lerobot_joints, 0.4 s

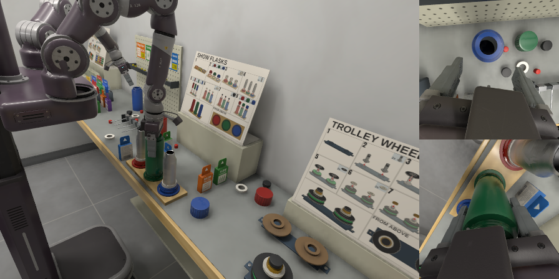R joints 14 36 29 125 0 -10 -151, 292 -244 144, -1 0 -100, 67 74 -1, 70. L joints 40 53 36 39 30 42 -76, 547 500 196, 39 -11 -92, -27 -96 1, 88. Torso joints 853. Base. Camera -97 -918 598, 63 62 -46, 74 -67 10
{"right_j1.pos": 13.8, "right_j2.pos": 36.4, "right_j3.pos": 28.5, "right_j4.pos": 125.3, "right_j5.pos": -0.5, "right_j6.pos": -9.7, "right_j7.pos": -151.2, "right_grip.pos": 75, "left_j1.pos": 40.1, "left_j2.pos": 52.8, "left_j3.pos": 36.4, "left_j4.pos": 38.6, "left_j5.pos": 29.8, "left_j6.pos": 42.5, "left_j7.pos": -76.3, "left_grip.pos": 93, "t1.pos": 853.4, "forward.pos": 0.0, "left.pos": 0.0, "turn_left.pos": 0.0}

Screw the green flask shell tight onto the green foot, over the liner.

{"right_j1.pos": 13.8, "right_j2.pos": 37.7, "right_j3.pos": 29.2, "right_j4.pos": 124.2, "right_j5.pos": -0.4, "right_j6.pos": -10.8, "right_j7.pos": -151.2, "right_grip.pos": 60, "left_j1.pos": 40.0, "left_j2.pos": 52.9, "left_j3.pos": 36.3, "left_j4.pos": 38.5, "left_j5.pos": 29.7, "left_j6.pos": 42.5, "left_j7.pos": -76.1, "left_grip.pos": 93, "t1.pos": 853.4, "forward.pos": 0.0, "left.pos": 0.1, "turn_left.pos": 0.0}
